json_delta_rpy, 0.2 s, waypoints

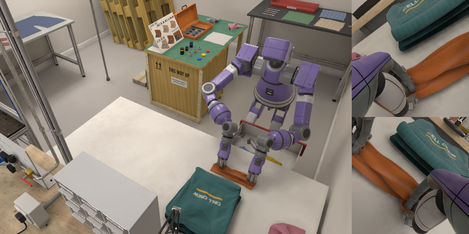R 611 -37 814, 1 0 -100, 98 20 1, 5, tips 16 41 120, 20 60 123, 4 63 123, -12 62 121. L 617 129 814, 1 0 -100, -99 -12 -1, 8, tips 16 -41 120, 21 -63 124, 4 -66 124, -13 -66 121. Base. Camera 1580 288 2067, -62 -42 -67, -55 83 -2

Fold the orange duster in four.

{"right": {"position": {"x": 0.0, "y": -1.0, "z": -3.0}, "rotation": {"roll": -0.1, "pitch": 0.4, "yaw": 0.0}, "grip": 0.00, "thumb": {"thumb_x": -0.1, "thumb_y": 2.5, "thumb_z": -0.9}, "index": {"index_x": 0.0, "index_y": -2.8, "index_z": -0.2}, "middle": {"middle_x": 0.0, "middle_y": -2.0, "middle_z": 0.0}, "ring": {"ring_x": 0.0, "ring_y": -2.0, "ring_z": 0.0}}, "left": {"position": {"x": -0.2, "y": 0.0, "z": -4.0}, "rotation": {"roll": 0.0, "pitch": 0.7, "yaw": 0.0}, "grip": 0.03, "thumb": {"thumb_x": 0.0, "thumb_y": -3.0, "thumb_z": -1.0}, "index": {"index_x": 0.0, "index_y": 3.5, "index_z": -0.8}, "middle": {"middle_x": 0.0, "middle_y": 1.9, "middle_z": 0.2}, "ring": {"ring_x": 0.0, "ring_y": 3.0, "ring_z": 0.0}}, "base": {"forward": 0.1, "left": 0.0, "turn_left": 0.0}}
